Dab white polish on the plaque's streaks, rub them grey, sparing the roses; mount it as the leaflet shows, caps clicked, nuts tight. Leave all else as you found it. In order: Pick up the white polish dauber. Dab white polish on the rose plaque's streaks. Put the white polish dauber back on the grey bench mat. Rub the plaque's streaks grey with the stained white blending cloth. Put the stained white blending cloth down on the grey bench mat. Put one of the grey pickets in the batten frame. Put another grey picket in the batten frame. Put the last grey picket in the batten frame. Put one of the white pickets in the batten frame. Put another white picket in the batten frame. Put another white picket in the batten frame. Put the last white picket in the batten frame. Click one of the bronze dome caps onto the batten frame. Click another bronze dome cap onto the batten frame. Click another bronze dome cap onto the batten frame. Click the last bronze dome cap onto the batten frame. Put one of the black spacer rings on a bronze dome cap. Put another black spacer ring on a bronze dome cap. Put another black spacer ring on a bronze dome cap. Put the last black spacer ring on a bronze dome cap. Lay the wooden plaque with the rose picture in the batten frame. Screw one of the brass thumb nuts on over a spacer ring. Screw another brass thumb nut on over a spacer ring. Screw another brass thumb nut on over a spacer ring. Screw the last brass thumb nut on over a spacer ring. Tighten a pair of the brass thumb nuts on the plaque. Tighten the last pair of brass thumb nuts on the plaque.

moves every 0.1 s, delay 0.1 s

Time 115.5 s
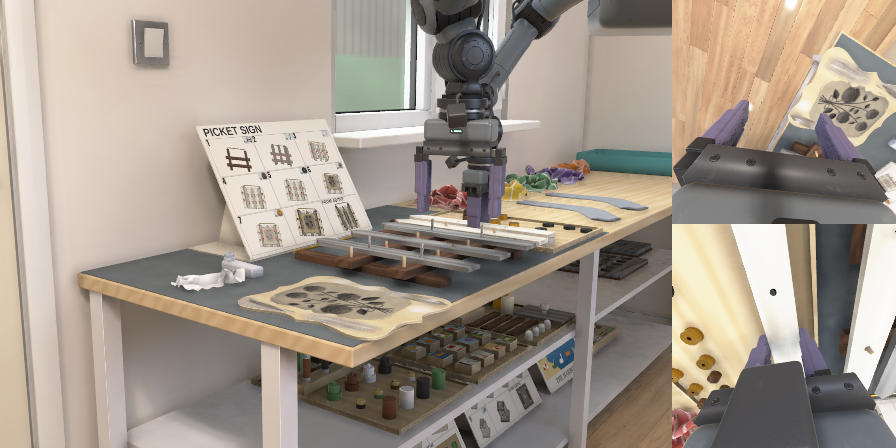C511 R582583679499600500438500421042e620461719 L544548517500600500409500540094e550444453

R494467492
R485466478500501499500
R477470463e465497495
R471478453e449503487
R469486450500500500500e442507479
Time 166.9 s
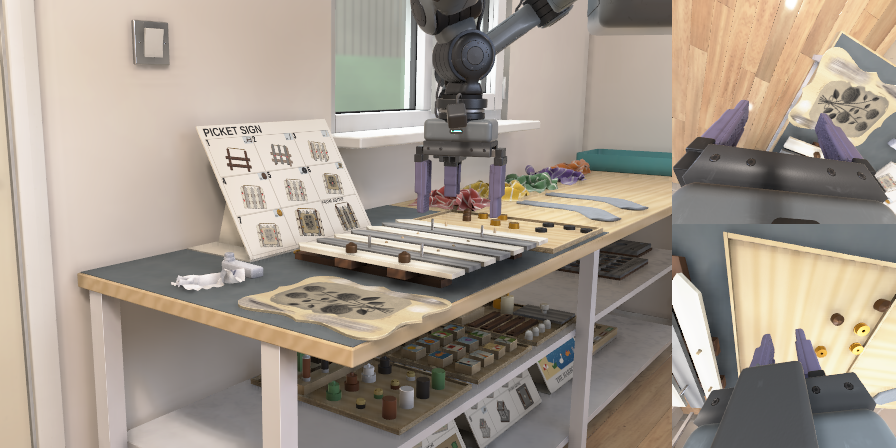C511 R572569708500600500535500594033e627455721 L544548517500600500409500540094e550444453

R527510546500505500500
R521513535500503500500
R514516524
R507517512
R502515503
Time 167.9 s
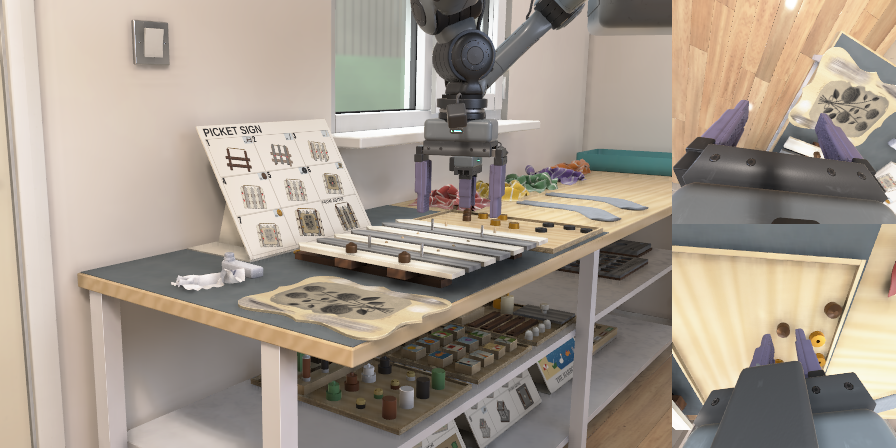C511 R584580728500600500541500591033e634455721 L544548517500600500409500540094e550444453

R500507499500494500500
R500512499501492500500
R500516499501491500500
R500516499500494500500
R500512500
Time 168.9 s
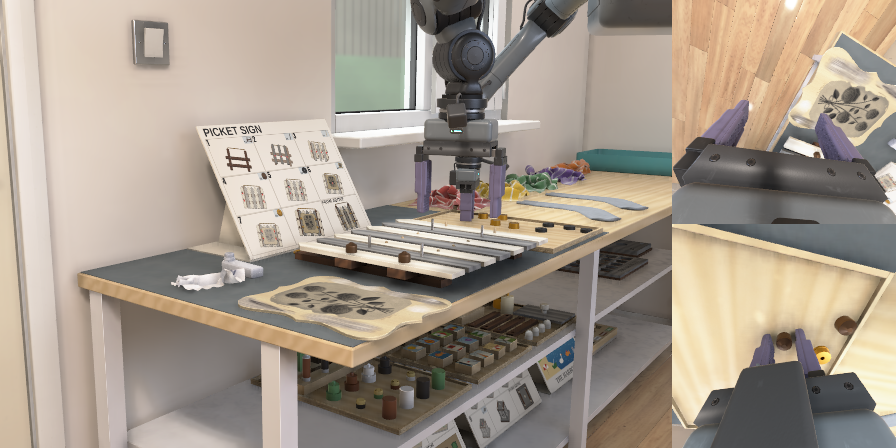C511 R584588727500600500529500596033e629460720 L544548517500600500409500540094e550444453

hold
hold
hold
hold
hold
hold
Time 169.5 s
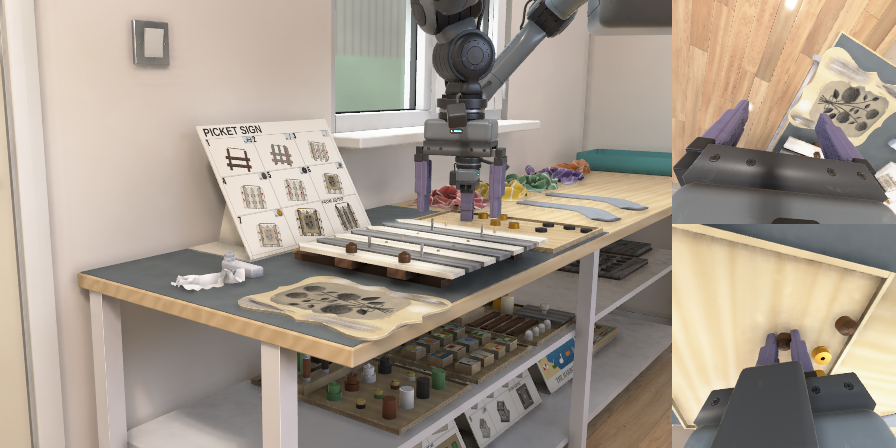C511 R584589727500600500529500596021e629460720 L544548517500600500409500540094e550444453

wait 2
R500493500
R500485499
R500475496500499500500
R500468488500497500500
R500466473500491500500
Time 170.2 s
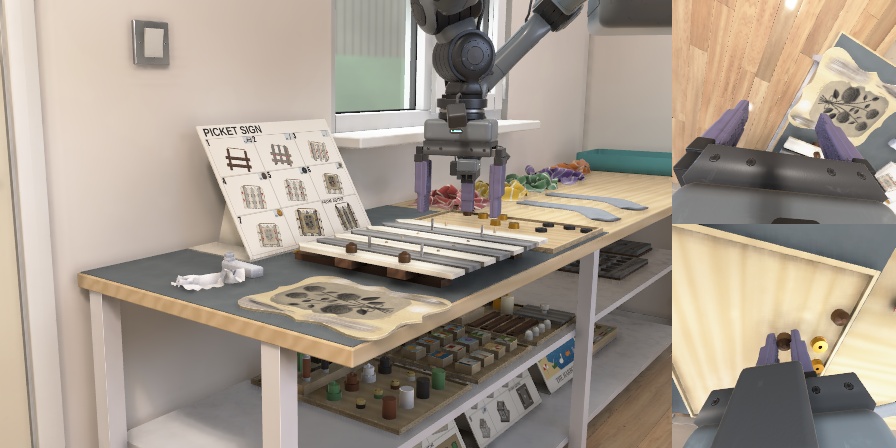C511 R584580726500600500528500596021e633456721 L544548517500600500409500540094e550444453

R500469458500485500500
R500476447500482499500
R500483442499481499500
R499488440499480500500e488501500
R500491440500480500500
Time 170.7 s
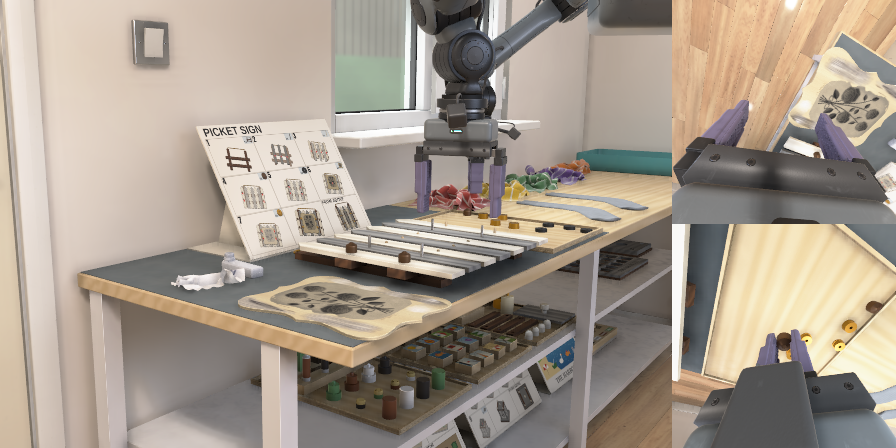C511 R584566700500600500498500600021e639451722 L544548517500600500409500540094e550444453

R499493440500480500500
R500497439499480499500
R500500440500480500500
R500502440500480500500
R500505443500482500500e450522485
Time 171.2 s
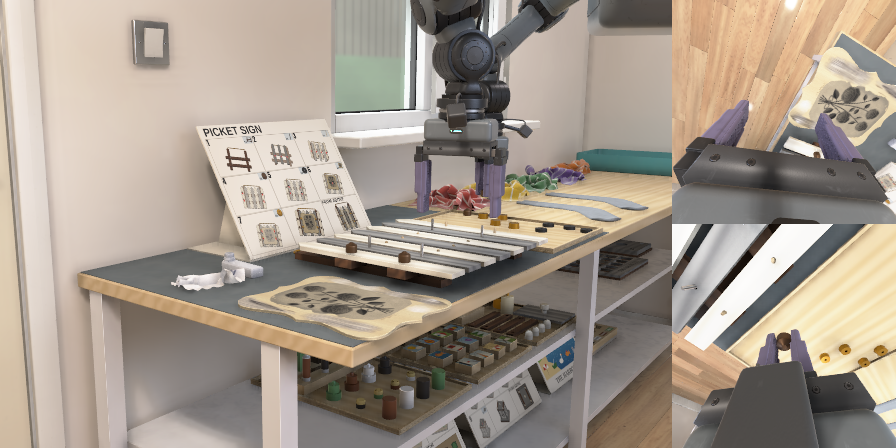C511 R584564667500600501460499592021e624457720 L544548517500600500409500540094e550444453

R499507448500485500500e450521481
R500510459499490499500e460520480
R501513470499494499500
R501515484
R500515495
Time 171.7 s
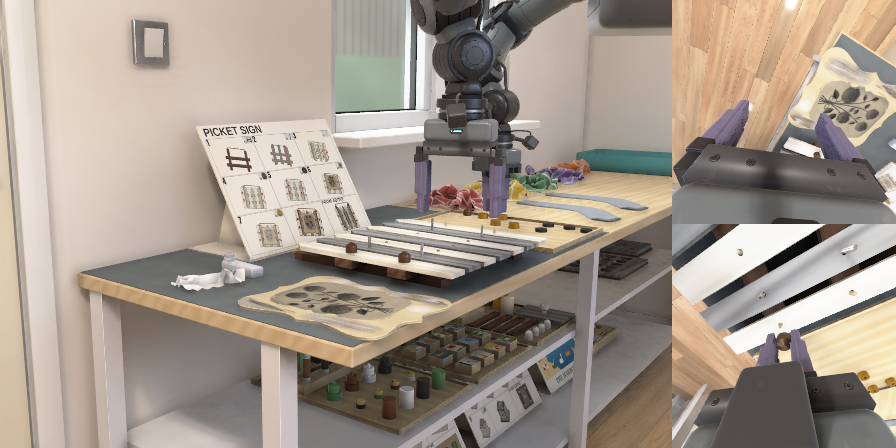C511 R584570644500600500442500581021e601469711 L544548517500600500409500540094e550444453

R500513500
R500509500
R500506500
R500504500
hold
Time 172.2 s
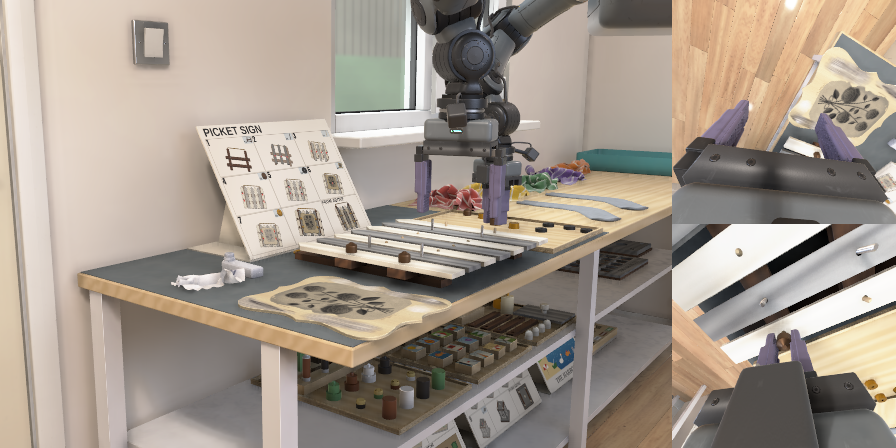C511 R584575643500600500442500581021e600473709 L544548517500600500409500540094e550444453

R500501500
hold
hold
hold
hold
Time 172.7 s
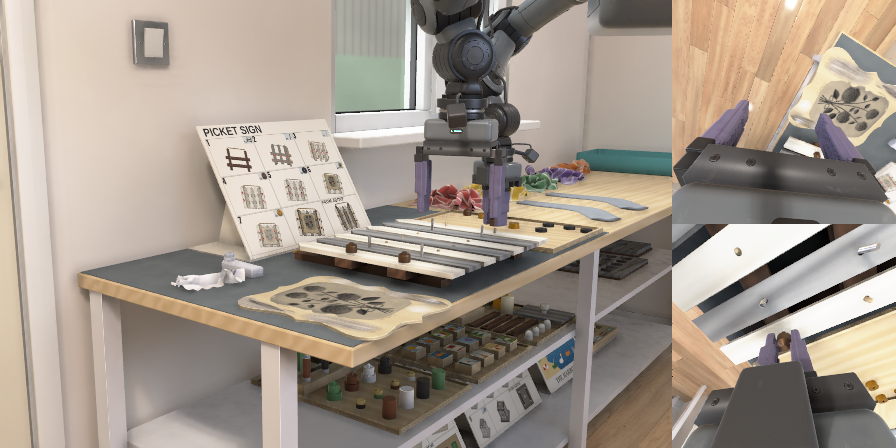C511 R584576643500600500442500581021e600473709 L544548517500600500409500540094e550444453

R499501500
R499502500
R500503500
R500505500
R500505500
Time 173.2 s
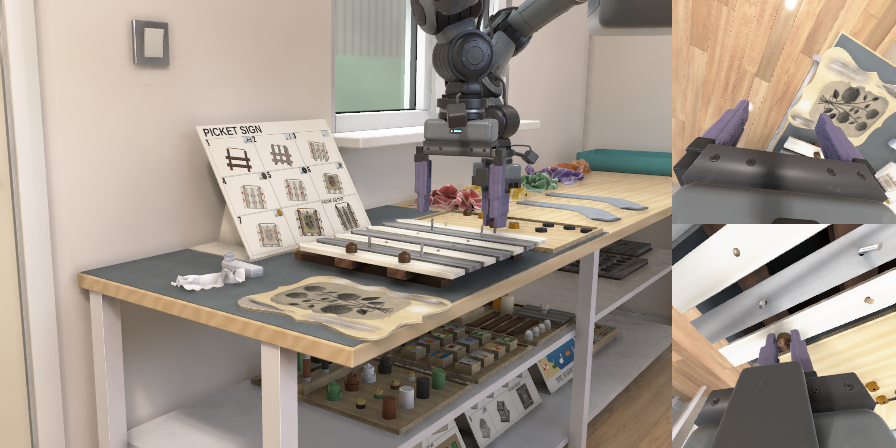C511 R584577643500600500442500581021e600473709 L544548517500600500409500540094e550444453

R500505500
R499506501
R499505501
R499505501
R499505501
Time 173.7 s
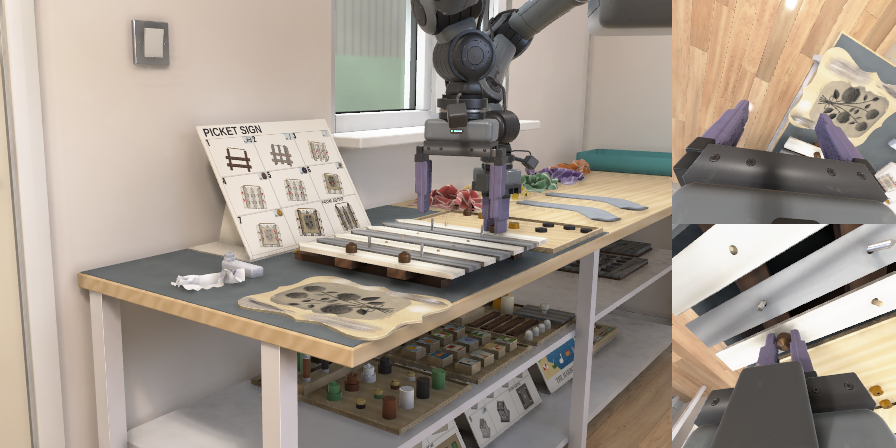C511 R584579643501600499442501581021e601475708 L544548517500600500409500540094e550444453

R500500500500500500500
hold
hold
hold
hold
hold
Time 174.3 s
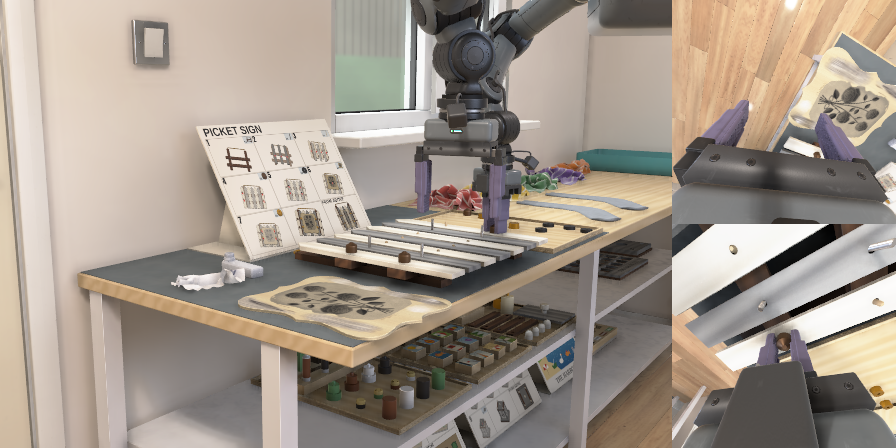C511 R584579643501600499442501581021e601475708 L544548517500600500409500540094e550444453

R499499501500500500510
R499499501501500501509
hold
R499499501500500500500
hold
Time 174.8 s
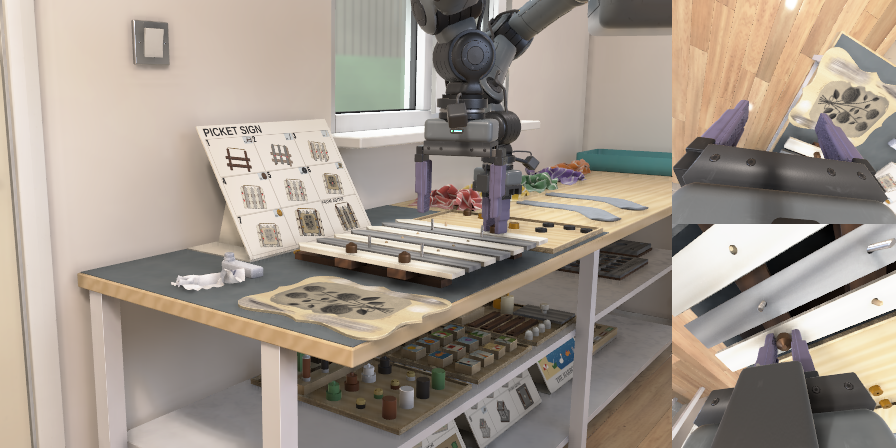C511 R584579643500600500442500581030e601475708 L544548517500600500409500540094e550444453

hold
hold
hold
R500493500
R500485500500500500503
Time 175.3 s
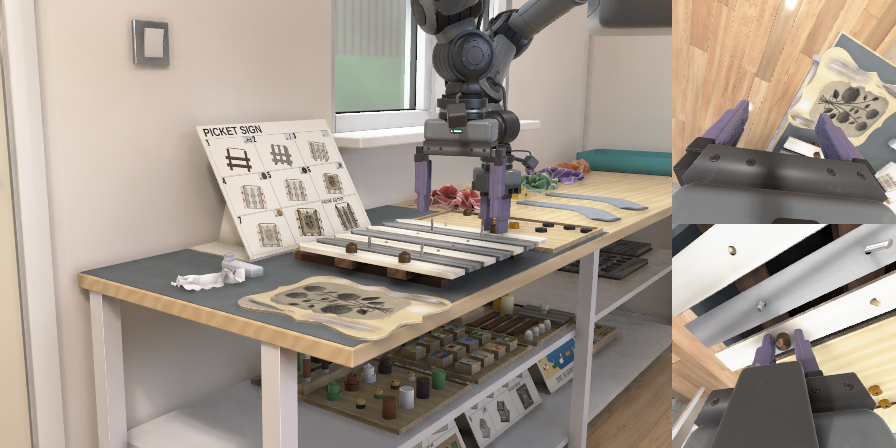C511 R584579643500600500442500581030e601475708 L544548517500600500409500540094e550444453

R500481505
R501480511
R501483525500499500500
R501489540500498500500
R502492554500496500500
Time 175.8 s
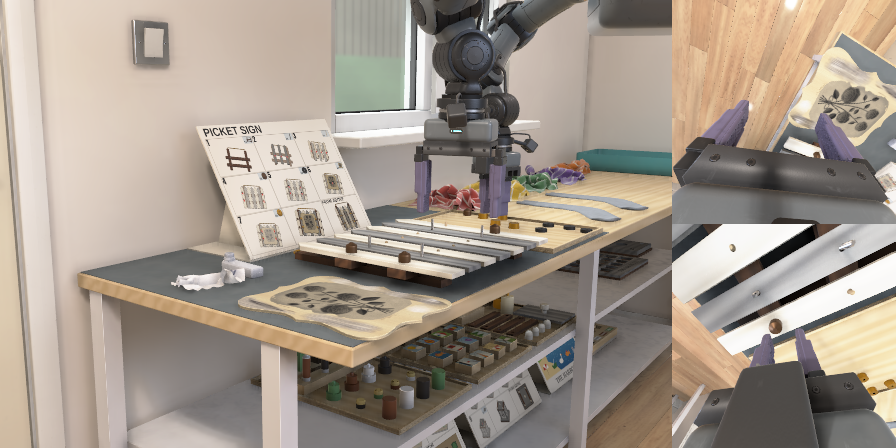C511 R584570649500600500441500581033e606468713 L544548517500600500409500540094e550444453

R503494561500495500500
R503496564500494500500
R502497565500494500500
R502498565500494500500
R502500565500494500500
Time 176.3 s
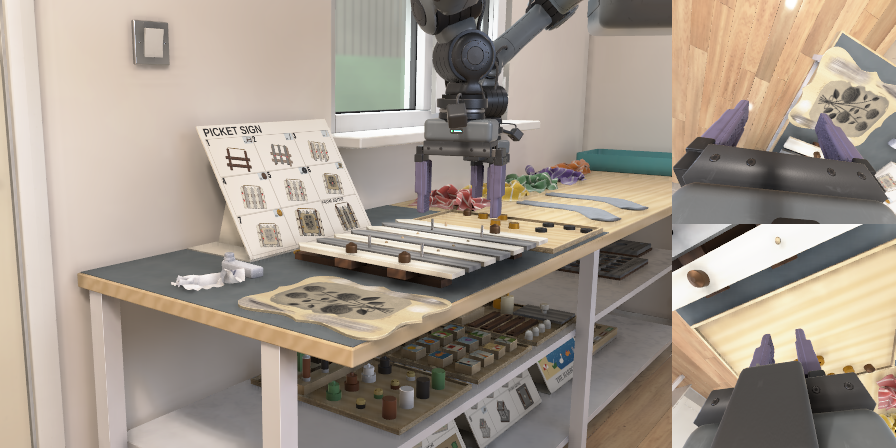C511 R585567682500600500434500575033e632455721 L544548517500600500409500540094e550444453

R502502564501494500500
R503503564501495500500
R503504564500495500500
R502505565500494500500
R502508563501494500500
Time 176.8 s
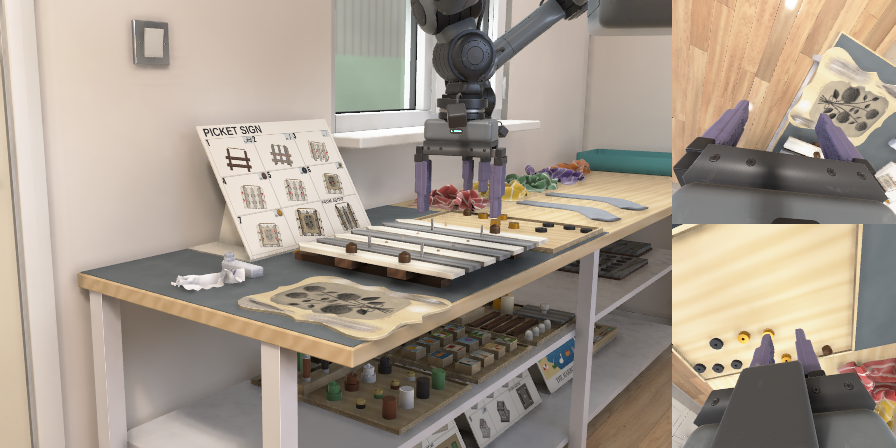C511 R586568718500600500426500568033e642450722 L544548517500600500409500540094e550444453

R501511558501495500500e485503501
R501515545500497500500
R500517533
R502519516
R501517504
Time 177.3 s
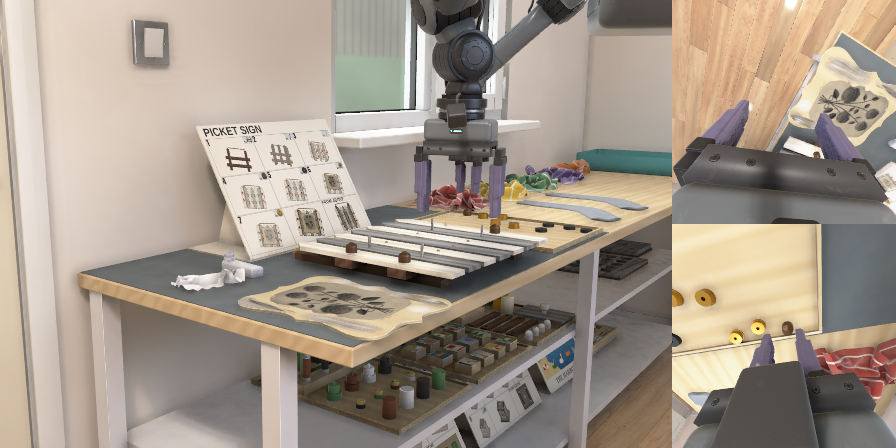C511 R587575746500600499421501562033e634453721 L544548517500600500409500540094e550444453

R500510500
R500504500
hold
hold
R500504499
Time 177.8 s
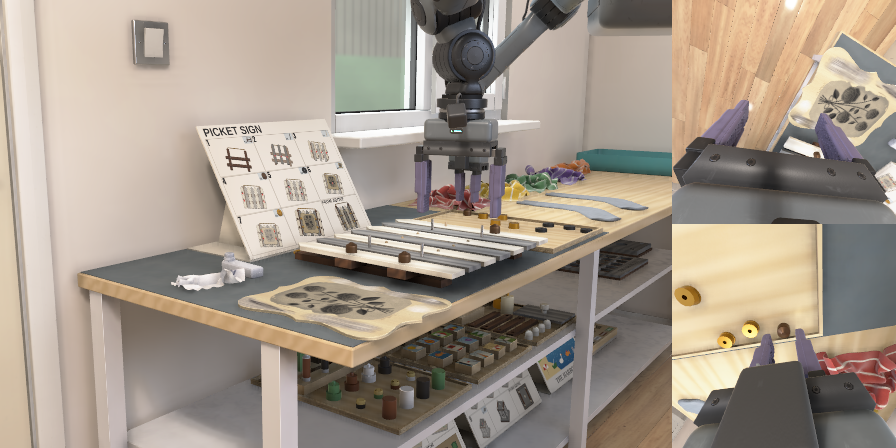C511 R587579747500600500422500562033e631455721 L544548517500600500409500540094e550444453

R500509500
R500514500
R500516500
R500514499
R500511500
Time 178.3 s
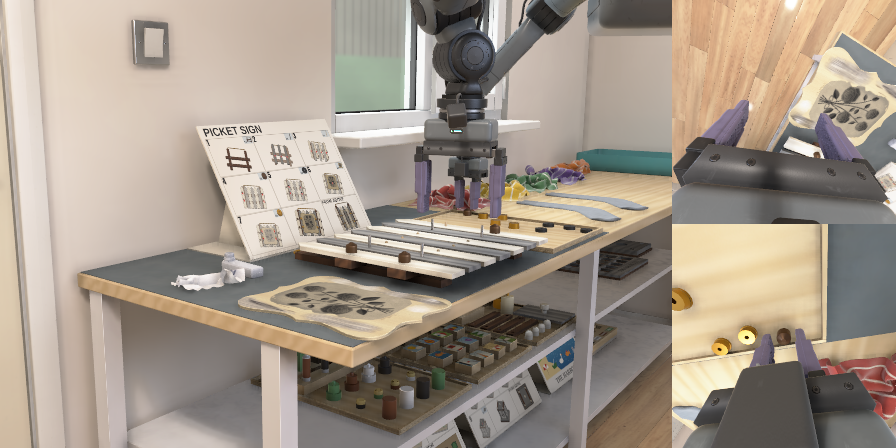C511 R587585747500600500422500562033e628459720 L544548517500600500409500540094e550444453

R500507500
R500503500
hold
hold
R500500500500500500476
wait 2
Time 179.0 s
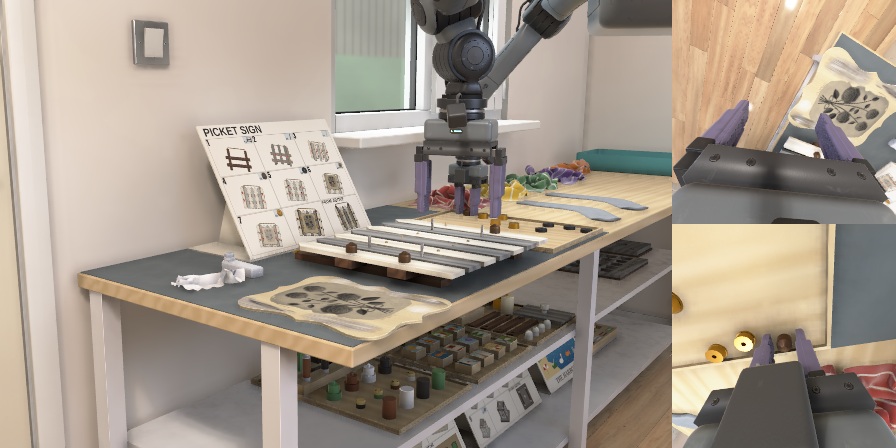C511 R587588747500600500422500562033e627461720 L544548517500600500409500540094e550444453

hold
hold
hold
hold
hold
R500493500
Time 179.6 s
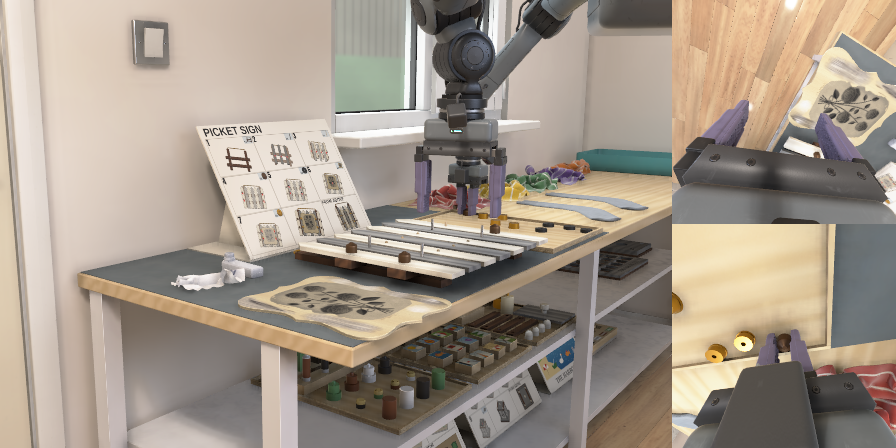C511 R587588747500600500422500562021e627461720 L544548517500600500409500540094e550444453

R500484499
R498474495500498500500
R496467486500496500500
R491466470500492500500
R487470456500488500500
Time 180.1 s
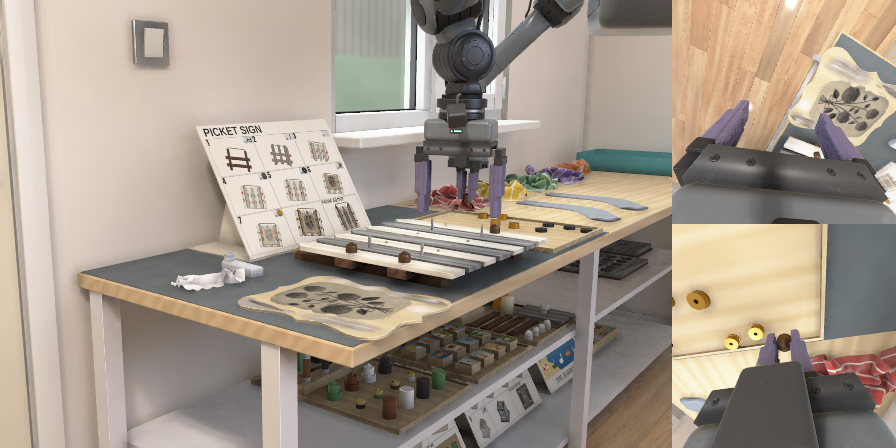C511 R586576742500600501419499559021e633454721 L544548517500600500409500540094e550444453

R483477446500485500500
R482483442499484500500
R482488441499483499500
R481492441500483500500e480502500
R481495440500483500500
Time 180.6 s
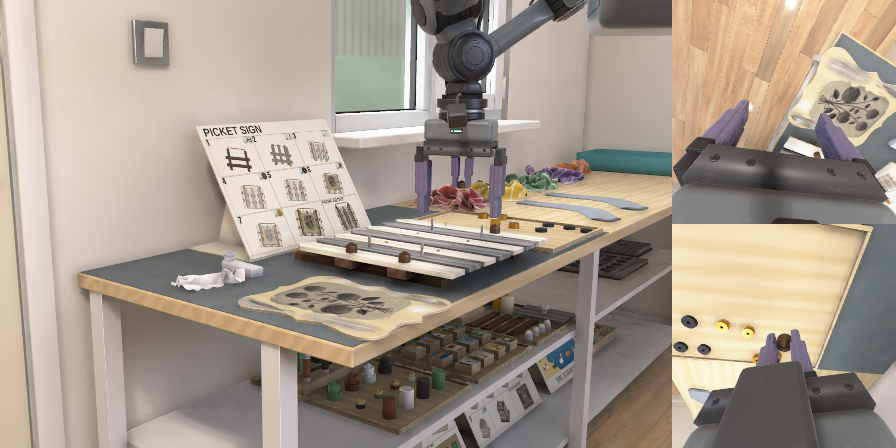C511 R576565712500600501405500532021e636451722 L544548517500600500409500540094e550444453

R481496440500483500500
R482499440499483500500
R482502441499483500500
R482505443500485500500e454513488
R483507446500487499500e453513485
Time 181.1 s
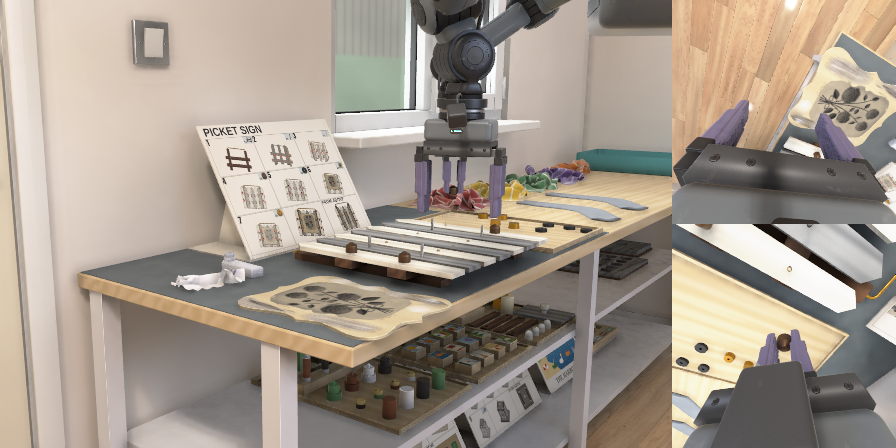C511 R566565679499600500400499500021e618456720 L544548517500600500409500540094e550444453

R486510456500491500500e461514484
R491513469500495500500e472513486
R496515483
R498515494
R499513499
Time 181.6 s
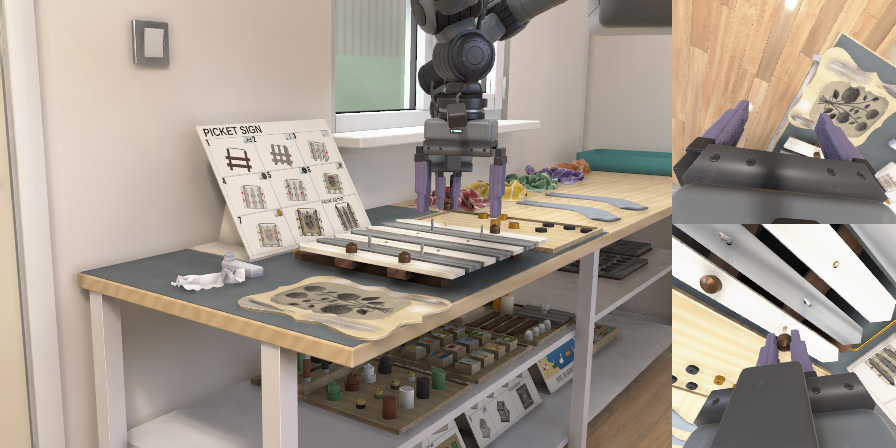C511 R561571661500600500401500488021e599463712 L544548517500600500409500540094e550444453

R500509500
R500506500
R500504500
R500503500
hold
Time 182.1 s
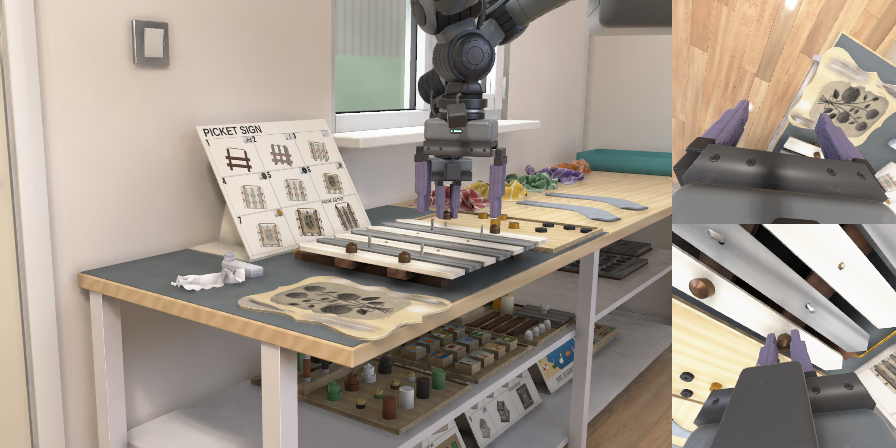C511 R561575661500600500401500489021e599465711 L544548517500600500409500540094e550444453

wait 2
R500500501
R499501502
R499502502
R500503500
R500504499
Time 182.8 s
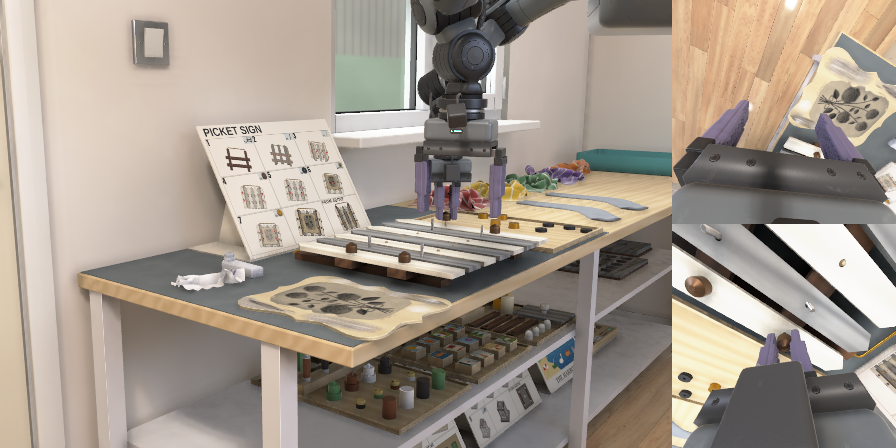C511 R561576662500600500401500489021e599466711 L544548517500600500409500540094e550444453

R500505500
R500505500
R500505500
R500505500
R500505500
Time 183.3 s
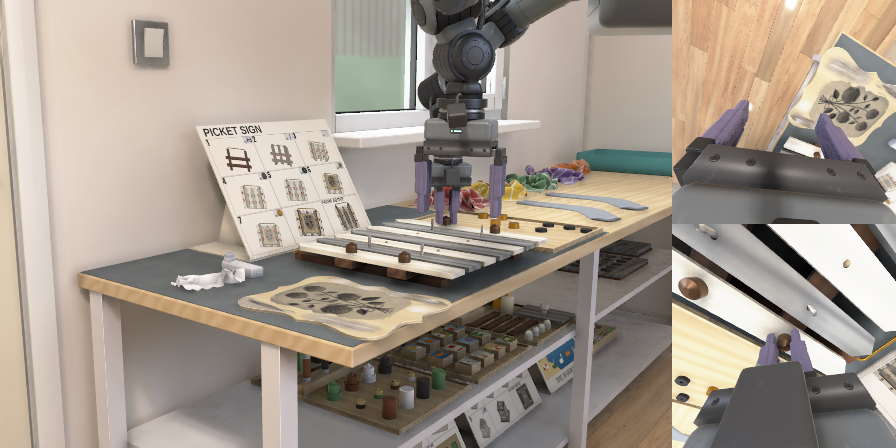C511 R561579662500600500401500489021e598467710 L544548517500600500409500540094e550444453

R500505500
R500507500
R500500500
hold
hold
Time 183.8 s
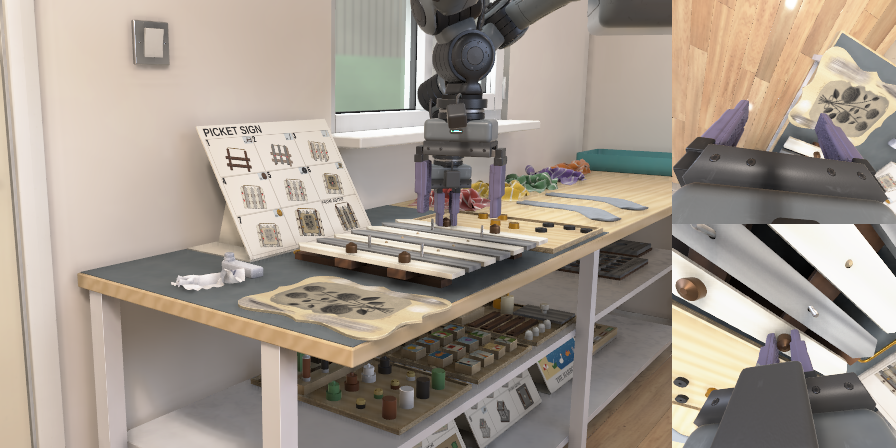C511 R561579662500600500401500488021e598467710 L544548517500600500409500540094e550444453

hold
hold
hold
R500500500500500500510
R500500500500500500509
hold
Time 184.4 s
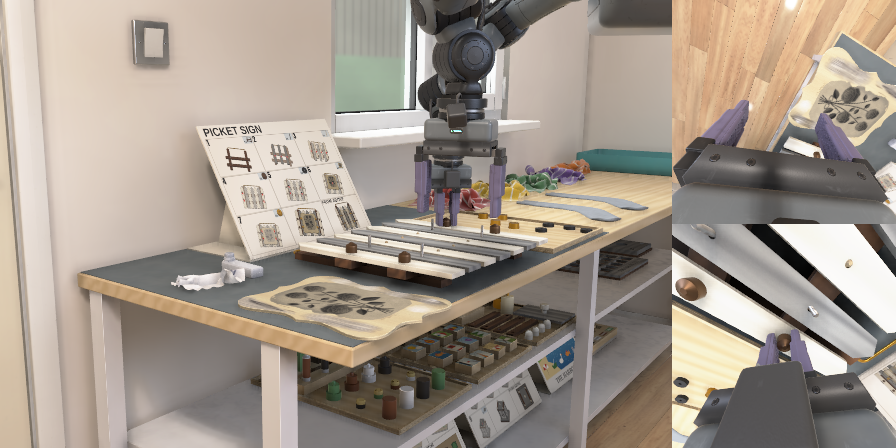C511 R561579662500600500401500488021e598467710 L544548517500600500409500540094e550444453

hold
hold
hold
hold
hold
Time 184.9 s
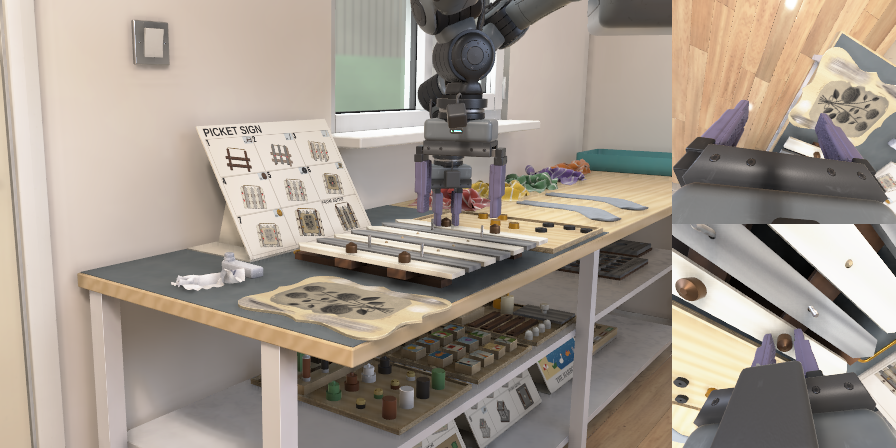C511 R561579662500600500401500488030e598467710 L544548517500600500409500540094e550444453

R500493500
R500486501
R502480502
R508479504500501500510
R520482510500504500500
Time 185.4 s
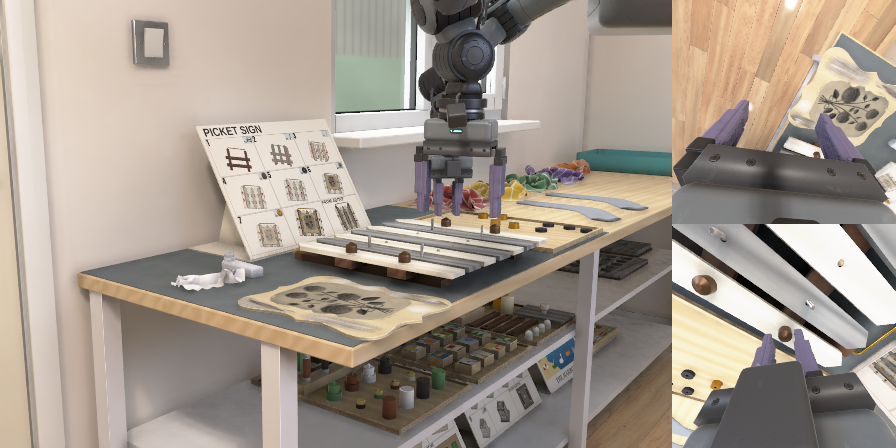C511 R561573662500600500401500489030e600465711 L544548517500600500409500540094e550444453

R533487516500508500500
R544491522500512500500
R551494526500516499500
R554497527500518499500
R554500526499518500500
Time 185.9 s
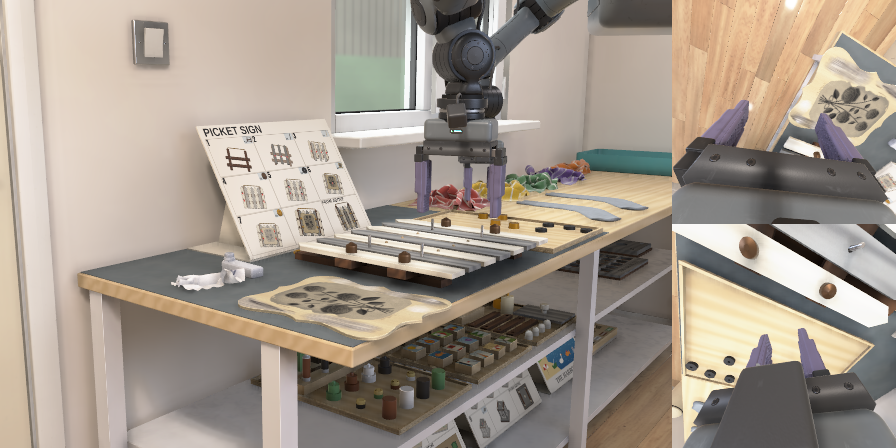C511 R583567673500600501401500510040e621458720 L544548517500600500409500540094e550444453

R554503527499518500500
R554505527500518500500
R552509526500518500500
R548513524500516500500
R538517519500511500500
